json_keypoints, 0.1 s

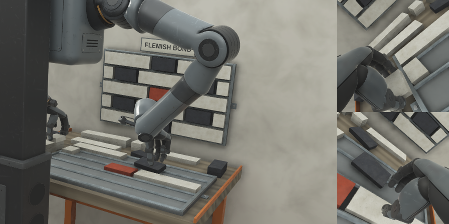R 285 -269 72, 8 -1 -100, 99 -10 8, 37, tips 17 22 123, 26 75 125, 6 75 125, -13 41 62. L 325 171 69, 1 0 -100, -100 9 -1, 48, tips 17 -14 124, 26 -78 125, 6 -78 125, -14 -43 56. Base. Camera -890 -742 489, 92 35 -19, 37 -92 10
{"right": {"points": [275.1, -267.9, 191.3, 256.9, -266.2, 69.4, 313.0, -271.5, 74.0], "thumb": [16.9, 21.5, 123.1], "index": [26.0, 74.5, 124.6], "middle": [5.6, 74.6, 124.6], "ring": [-13.2, 40.5, 62.4]}, "left": {"points": [324.0, 170.7, 188.6, 290.9, 173.5, 68.3, 359.0, 167.7, 68.8], "thumb": [17.0, -13.5, 123.6], "index": [26.4, -78.2, 124.6], "middle": [5.6, -78.5, 124.6], "ring": [-13.6, -42.7, 56.1]}, "base": [0.0, 0.0, 0.000]}

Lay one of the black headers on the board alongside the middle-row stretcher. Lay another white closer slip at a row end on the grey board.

{"right": {"points": [277.7, -267.0, 190.3, 256.6, -265.0, 68.3, 317.6, -271.0, 73.1], "thumb": [16.7, 17.9, 123.4], "index": [26.6, 75.9, 124.7], "middle": [5.6, 76.1, 124.8], "ring": [-13.2, 40.6, 66.5]}, "left": {"points": [326.2, 171.4, 186.8, 299.6, 173.6, 66.7, 353.3, 168.9, 66.8], "thumb": [19.0, -35.9, 120.1], "index": [25.4, -67.1, 123.1], "middle": [5.6, -67.3, 122.1], "ring": [-13.4, -42.2, 56.5]}}
